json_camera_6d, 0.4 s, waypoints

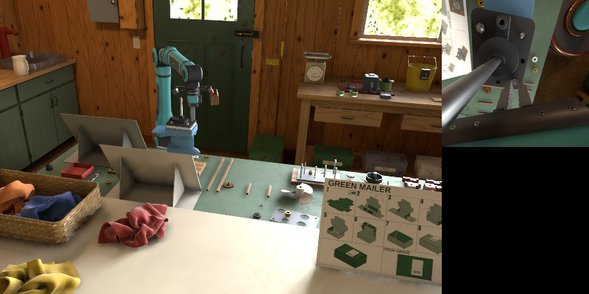R -143 -152 1979, -2 91 42, -15 -41 90, 12. Base. Camera 967, 2 -91 -41
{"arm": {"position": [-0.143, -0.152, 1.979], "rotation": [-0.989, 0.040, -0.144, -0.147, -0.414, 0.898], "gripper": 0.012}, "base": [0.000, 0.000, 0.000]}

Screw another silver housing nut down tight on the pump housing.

{"arm": {"position": [-0.144, -0.150, 1.977], "rotation": [-0.869, -0.224, 0.442, 0.495, -0.350, 0.795], "gripper": 0.007}, "base": [0.000, 0.000, 0.000]}
